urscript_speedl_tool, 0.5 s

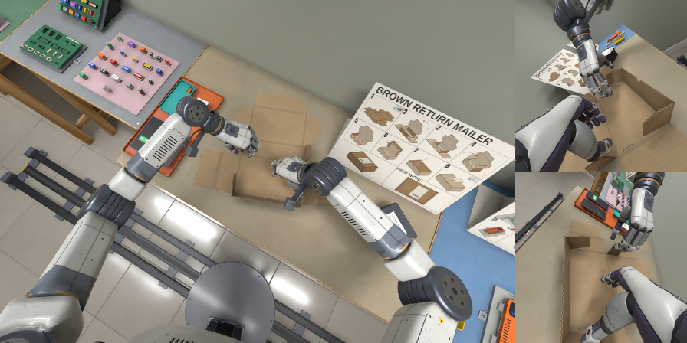R 110 752 201, 12 99 -13, -69 17 71, 96, tips 15 -12 123, 21 102 125, 4 107 125, -12 107 122, -28 105 102. L -31 740 303, 15 99 -3, -97 15 21, 30, tips 15 -24 124, 21 -69 125, 4 -70 125, -13 -70 121, -28 -73 109. Base. Camera 1645, 2 95 31, 100 -2 0

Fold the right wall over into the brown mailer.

speedl(in_tool([0.025, 0.043, 0.015, -0.22, -0.07, -0.63]), a=5) # right
rq_move(1) # right
set_thumb([0.000, 0.000, 0.000]) # right
set_index([0.000, 0.000, 0.000]) # right
set_middle([0.000, 0.000, 0.000]) # right
set_ring([0.000, 0.000, 0.000]) # right
set_little([0.000, 0.000, 0.000]) # right
speedl(in_tool([-0.083, 0.049, 0.013, -0.33, 0.02, 0.09]), a=5) # left
rq_move(173) # left
set_thumb([0.000, 0.000, 0.000]) # left
set_index([0.000, 0.000, 0.000]) # left
set_middle([0.000, 0.000, 0.000]) # left
set_ring([0.000, 0.000, 0.000]) # left
set_little([0.000, 0.000, 0.000]) # left
set_base([0.000, 0.000, 0.000])
